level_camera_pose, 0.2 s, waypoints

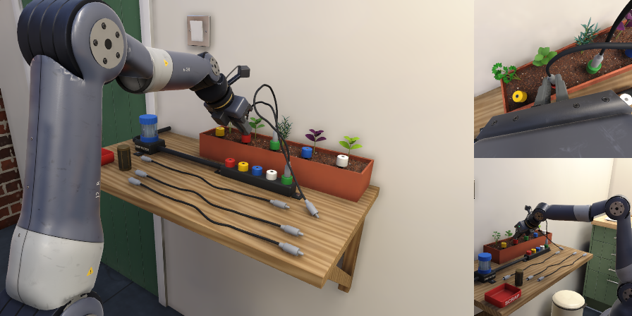R 29 251 856, 47 70 53, 75 0 -66, 12. Base. Camera 1210, 1 37 93, 100 -4 0
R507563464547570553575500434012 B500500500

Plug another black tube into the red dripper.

R507562464549570551572500431000
